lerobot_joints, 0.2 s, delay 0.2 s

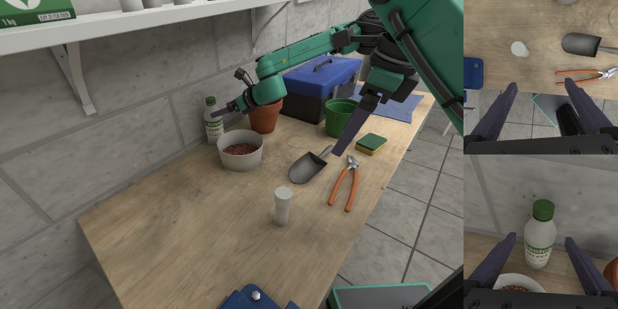R joints 95 57 -112 66 -145 44 81, 649 -492 158, 69 -54 -47, -61 -79 1, 80. L joints 78 -3 -56 83 -119 111 37, 394 -121 258, 20 -14 -97, -57 -82 0, 78. Torso joints 839. Camera 594 224 500, 4 -79 -61, -100 1 -8
{"right_j1.pos": 95.3, "right_j2.pos": 57.5, "right_j3.pos": -111.9, "right_j4.pos": 66.3, "right_j5.pos": -144.5, "right_j6.pos": 43.9, "right_j7.pos": 81.0, "right_grip.pos": 100, "left_j1.pos": 78.1, "left_j2.pos": -2.6, "left_j3.pos": -55.6, "left_j4.pos": 83.2, "left_j5.pos": -118.8, "left_j6.pos": 111.2, "left_j7.pos": 37.0, "left_grip.pos": 97, "t1.pos": 839.2}

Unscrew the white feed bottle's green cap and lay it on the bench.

{"right_j1.pos": 84.5, "right_j2.pos": 44.5, "right_j3.pos": -109.1, "right_j4.pos": 38.2, "right_j5.pos": -136.9, "right_j6.pos": 29.5, "right_j7.pos": 74.5, "right_grip.pos": 100, "left_j1.pos": 78.1, "left_j2.pos": -2.5, "left_j3.pos": -55.5, "left_j4.pos": 83.4, "left_j5.pos": -118.8, "left_j6.pos": 111.3, "left_j7.pos": 37.1, "left_grip.pos": 97, "t1.pos": 839.3}
